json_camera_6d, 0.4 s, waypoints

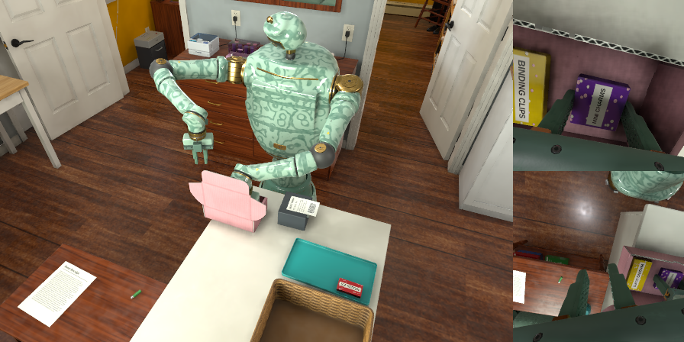R -222 -43 1436, 0 75 66, 100 -3 2, 27. L -47 171 1431, 1 75 66, 92 25 -30, 61. Base. Camera 1088, -1 -75 -66
{"right": {"position": [-0.222, -0.043, 1.436], "rotation": [-0.034, -0.661, 0.750, 0.999, -0.025, 0.023], "gripper": 0.027}, "left": {"position": [-0.047, 0.171, 1.431], "rotation": [0.388, -0.613, 0.688, 0.922, 0.249, -0.297], "gripper": 0.061}, "base": [0.000, 0.000, 0.000]}

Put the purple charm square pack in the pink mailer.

{"right": {"position": [-0.222, -0.043, 1.436], "rotation": [-0.033, -0.660, 0.751, 0.999, -0.026, 0.021], "gripper": 0.027}, "left": {"position": [-0.047, 0.170, 1.430], "rotation": [0.388, -0.614, 0.688, 0.922, 0.249, -0.298], "gripper": 0.072}, "base": [0.000, 0.000, 0.000]}
